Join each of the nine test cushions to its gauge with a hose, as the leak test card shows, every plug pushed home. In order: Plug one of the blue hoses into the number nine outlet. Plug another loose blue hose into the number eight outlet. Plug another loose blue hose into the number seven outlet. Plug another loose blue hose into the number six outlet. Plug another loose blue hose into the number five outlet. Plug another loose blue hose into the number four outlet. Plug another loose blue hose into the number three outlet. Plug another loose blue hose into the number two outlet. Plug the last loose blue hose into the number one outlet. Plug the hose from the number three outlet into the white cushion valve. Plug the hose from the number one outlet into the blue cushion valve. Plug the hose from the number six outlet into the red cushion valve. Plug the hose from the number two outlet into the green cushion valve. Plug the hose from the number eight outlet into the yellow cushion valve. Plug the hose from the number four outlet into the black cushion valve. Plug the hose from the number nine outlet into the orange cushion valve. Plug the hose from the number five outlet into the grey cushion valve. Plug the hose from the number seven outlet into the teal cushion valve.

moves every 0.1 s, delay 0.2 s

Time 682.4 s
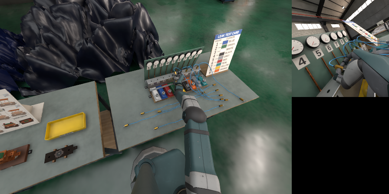C560 R567670413456523587585481549000t522538606i518562607m506545563e556610286 E570560

hold
hold
hold
hold
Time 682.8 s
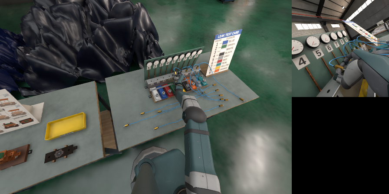C560 R567670413456523587585481549000t522538606i518562607m506545563e556610286 E570560

hold
hold
hold
hold
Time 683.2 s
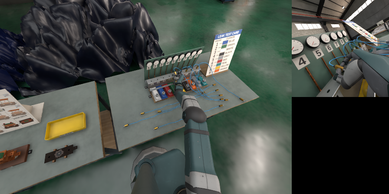C560 R567670413456523587585481549000t521538606i518562607m506545563e556610286 E570560

hold
hold
R501503499497500504500
R500498500495501508500
